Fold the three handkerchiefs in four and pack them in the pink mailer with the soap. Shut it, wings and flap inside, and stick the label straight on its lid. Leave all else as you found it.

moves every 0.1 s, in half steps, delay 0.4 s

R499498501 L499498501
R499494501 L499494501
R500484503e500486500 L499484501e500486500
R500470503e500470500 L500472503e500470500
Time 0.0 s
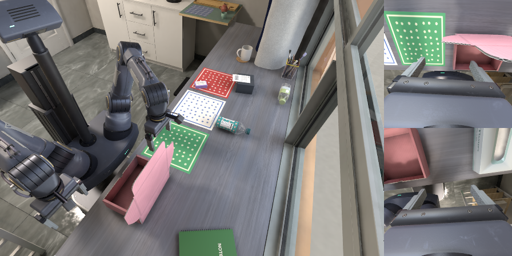C549 R410675312500600500454500411110e343616353 L476671382500600500454500411110e441617452

R500456503e500458500 L500458503e500458500
R497448503e500458500 L497448503e500458500
R499446501e500456500 L499446501e500456500
R499450501e500456500 L499450501e500456500
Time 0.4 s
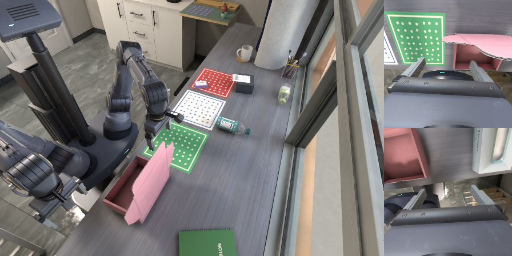C549 R410673312500600500454500411110e343615353 L476669382500600500454500411110e441617452

R500454503e501456499 L500456503e500456500
R500458503e500458500 L499458501e500458500
R499458501e500458500 L499458501e500458500
R499456501e500458500 L499456501e500458500
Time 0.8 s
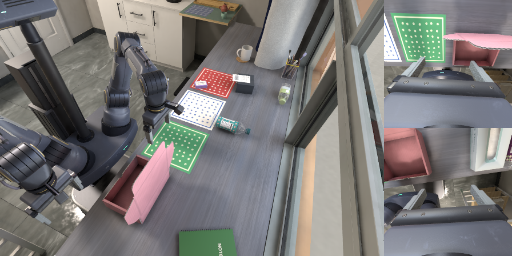C549 R410662312500600500454500411110e343606353 L476658382500600500454500411110e441608452

R500456503e500458500 L498456504e500458500
R500458503e500456500 L500456503e500458500
R497460503e500456500 L499458501e500458500
R497462503e500458500 L499464501e500458500
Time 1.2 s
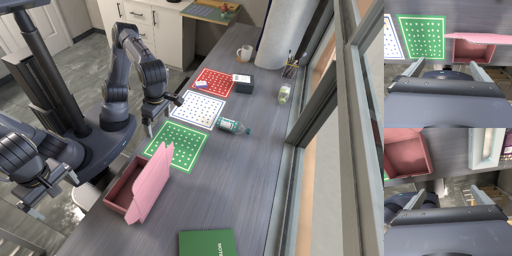C549 R410654312500600500454500411110e343597353 L476650382500600500454500411110e441598452

R499470501e500458500 L497472503e501458501
R500484503 L498484504
L500494503
hold
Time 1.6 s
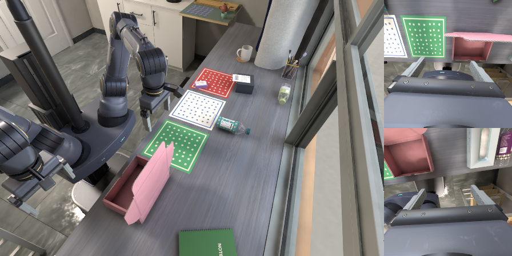C549 R410646312500600500454500411110e343588353 L476642382500600500454500411110e441589452

hold
R499496501
hold
E510500
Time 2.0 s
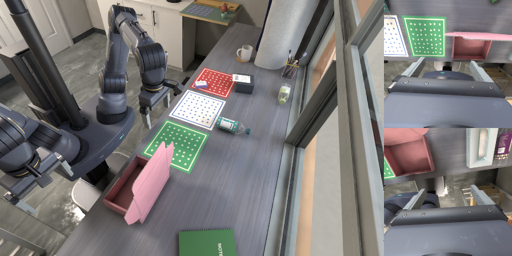C549 R410642312500600500454500411110e343583353 L476638382500600500454500411110e441584452

E534499
E567498
E600497
E628497
E645496
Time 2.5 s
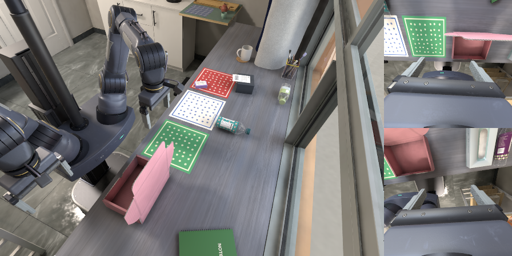C549 R410642312500600500454500411110e343583353 L476638382500600500454500411110e441584452

E649496
E639496
E617497
E586498
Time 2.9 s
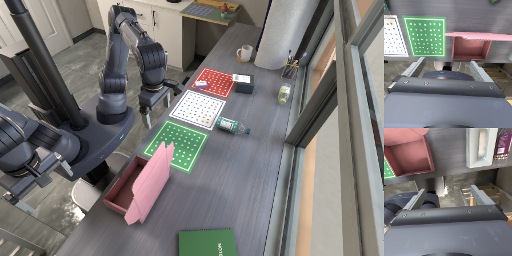C549 R410642312500600500454500411110e343583353 L476638382500600500454500411110e441584452

hold
hold
hold
hold
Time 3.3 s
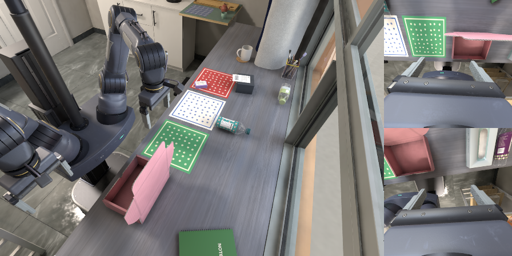C549 R410642312500600500454500411110e343583353 L476638382500600500454500411110e441584452

hold
hold
hold
R515518540500500500460 L512520509500500500460
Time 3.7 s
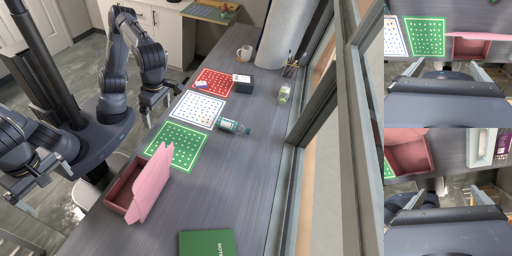C549 R410642312500600500454500411110e343583353 L476638382500600500454500411110e441584452

R532536577500498500460 L525542518500498500460
R541544593498498499460 L534552524500498500460
R540542591500500500460 L533548521498500499460
R539544592500500500460 L531550520498498499460
R540544591501498498467 L531550520500498500467
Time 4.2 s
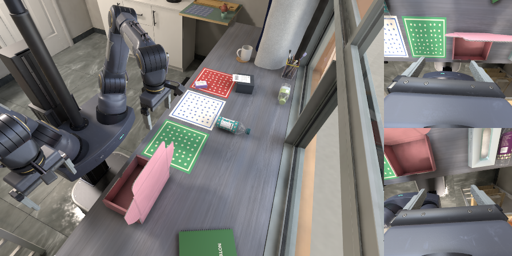C549 R411643315500600500454500411110e343583353 L477639382500600500453500412110e441584452

R541546593 L533552521
R541546593 L533550521
R540544591500498500500 L531548520498498499500
R538544590 L531550520
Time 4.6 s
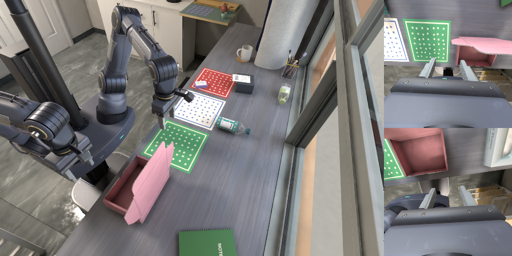C549 R420653334500600500454499411059e345583351 L484650386500600500455500411059e444585454

R540544591 L531552519
R541544589 L530550518
R542546591503498499500 L531550519501498498500
R540544591 L531548520
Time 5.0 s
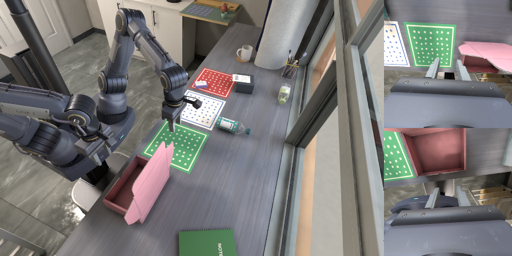C549 R430664355500600499456499410040e354582347 L492663391500600500456500410040e447587454

R540544591501498498500 L531550520500498500500
R540544591 L531550520
R540546591 L531550519
R539544588500498500500 L531548519500498500500
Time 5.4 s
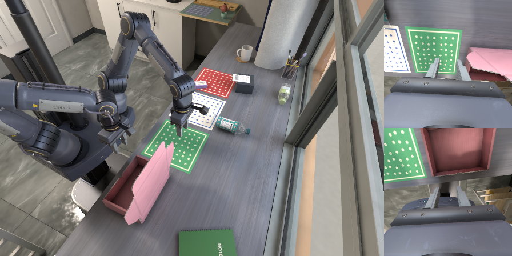C549 R439674374500600500456500410040e371583345 L499674395500600500456500410040e451589453

R539544588 L531550519
R539544588 L531550519
R540544591 L530550518
R541544589501498498500 L530550518499498497500
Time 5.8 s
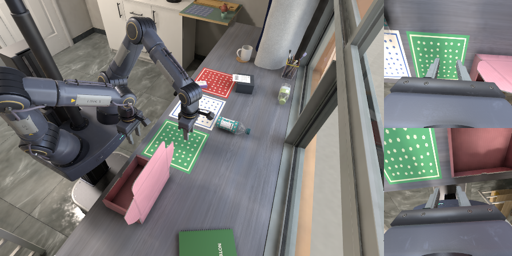C549 R446682391500600500457499410040e391586351 L505683398500600500457500410040e457592451

R539546588 L524550516
R536552585e565548564 L520552514
R526560561 L510548506500500500500
R515566538 L504546501
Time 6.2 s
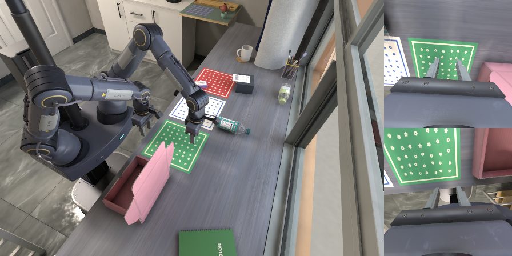C549 R455692410499600499458499409040e409592363 L512694402499600500458500409040e463597450

R506544517 L498528499
hold
hold
hold
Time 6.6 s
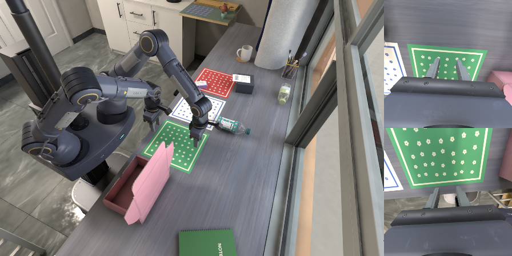C549 R463704426500600499458499409040e422601376 L516706405500600500459500409040e468602448

hold
hold
R497498497
R497496497 L496496499
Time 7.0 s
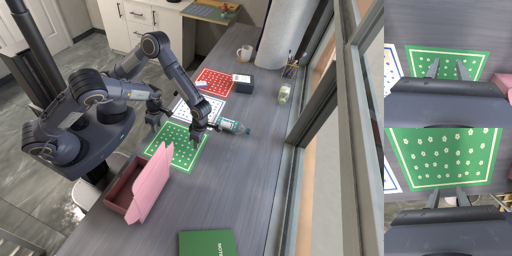C549 R464710429500600500458500409040e425604379 L516709405500600500459500409040e469604447

hold
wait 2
R496522499500498500500 L498522499
R496544499 L498544499500498500500
R496552499500498500500 L499552502502498501500
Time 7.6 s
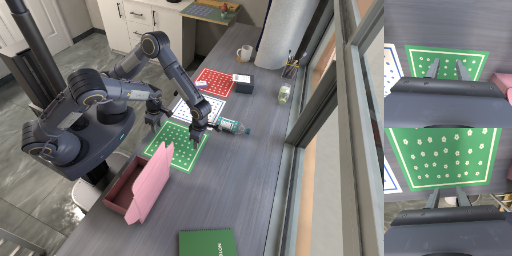C549 R464709428500600500458500409040e425604379 L516709405500600500459500409040e469604447

R497544501 L499544502
R496534500 L497532501
R498522499 L496522499
R498510499 L498510499
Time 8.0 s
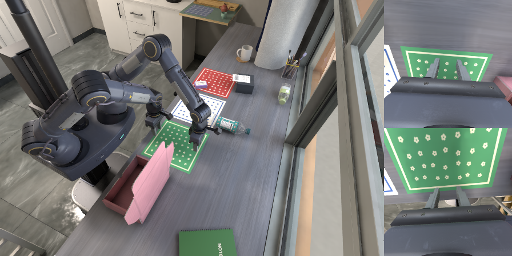C549 R464715428500600500459499409040e427606380 L516715405500600500459500409040e471606446

R498502499
L498498499
hold
hold
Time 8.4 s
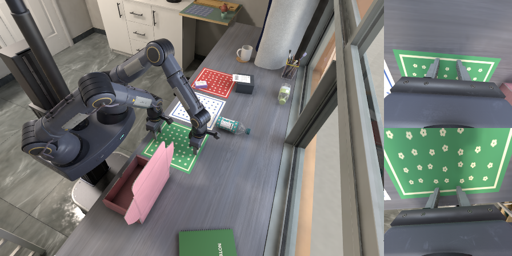C549 R464722428500600499460499408040e429610382 L516722405500600500459500409040e473610443

R498502499 L498500499
R498504499 L498504499
R498504499 L498506499
R498504499 L498504499
R498504499 L497504501
R498504499 L497504501
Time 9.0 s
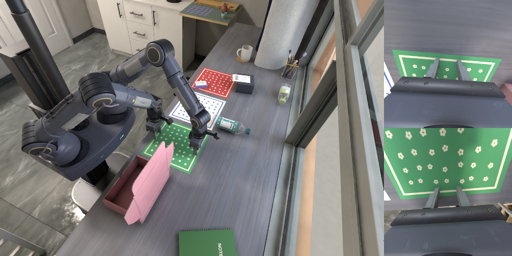C549 R464722428500600500460500409040e430610382 L516722405500600500459500409040e474610443

R498506499 L497506501
hold
L497504501
hold
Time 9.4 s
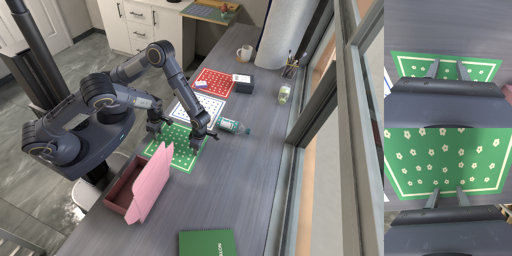C549 R464723428500600500460500409040e430611383 L516723405500600500459500409040e474611443

R498504499
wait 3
L497502501
hold
hold
R496504499500500500490 L497502501500500500490
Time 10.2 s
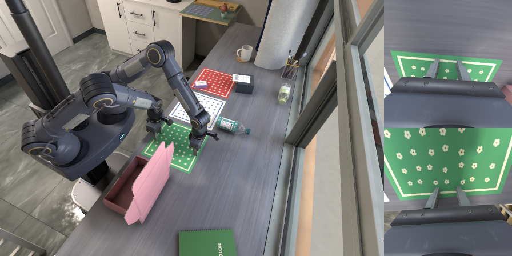C549 R464723429500600500460500409040e430611383 L516723405500600500459500409040e474611443

R496504499500500500490 L497504501500500500490
R496504499500500500490 L497504501500500500490
R498504499500500500490
R498504499500500500490
R496504499500500500490 L496504500500500500490
R496504499500500500490 L496504500500500500490
L496504499500500500490
L496504499500500500490
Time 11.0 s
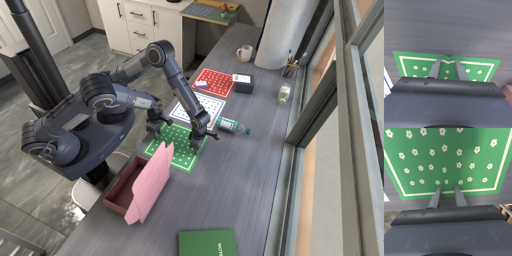C549 R464723428500600500460500409030e430611383 L517723405500600500459500409030e474611443

R498504499500500500490 L497504501500500500495
R498504499500500500490
R496504499500500500494 L497504501500500500504
hold
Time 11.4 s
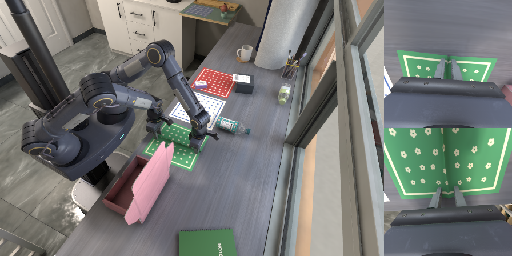C549 R464723428500600500460500409021e430611383 L516723405500600500459500409011e474611443

R496504499500500500504
hold
hold
hold
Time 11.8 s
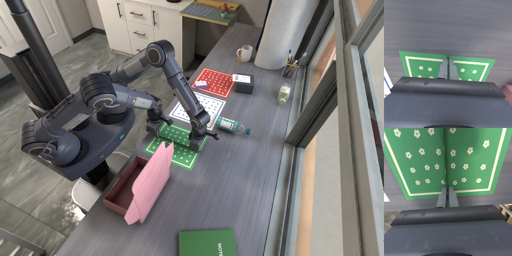C549 R464723429500600500460500409005e430611383 L516723405500600500459500409003e474611443

hold
hold
R496504499500500500495 L497504501500500500495
hold
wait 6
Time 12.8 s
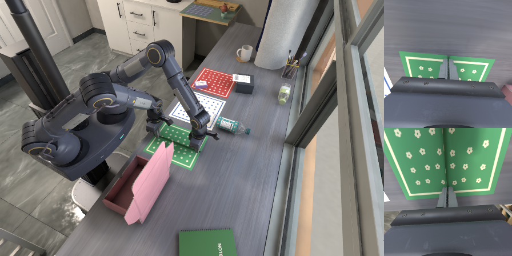C549 R464723428501600500460500409002e430611383 L516723405500600500459500409002e474611443

R496478494 L493478495
R492452486499500502500 L490450487
R488426476 L486424475
R483416466 L481416465
R480410458 L480410458
R479408455 L477408455
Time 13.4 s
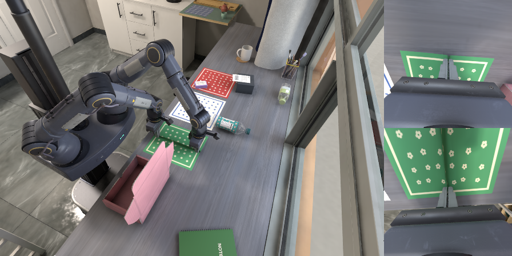C549 R464721428500600500460500409002e429610382 L516721405500600500460500409002e473610443

R479408455 L477408455
R480416458 L480416458
R486448471 L487446473
L494480489
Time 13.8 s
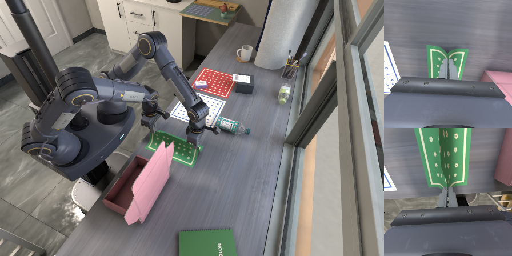C549 R460703420500600500460500409002e421600374 L513703397500600500459500409002e467602444

R500500500
hold
hold
R497498501
